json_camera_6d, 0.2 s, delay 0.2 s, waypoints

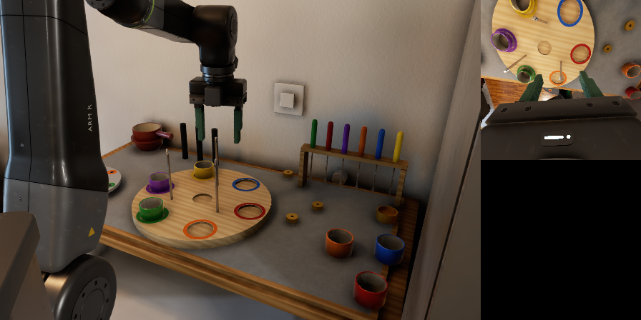R -45 -53 822, 0 91 41, 98 9 -19, 68. Base. Camera 511, -1 -91 -42
{"arm": {"position": [-0.045, -0.053, 0.822], "rotation": [0.207, -0.398, 0.893, 0.978, 0.087, -0.188], "gripper": 0.068}, "base": [0.000, 0.000, 0.000]}

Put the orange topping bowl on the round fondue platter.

{"arm": {"position": [-0.005, -0.035, 0.801], "rotation": [0.208, -0.411, 0.888, 0.978, 0.081, -0.192], "gripper": 0.068}, "base": [0.000, 0.000, 0.000]}
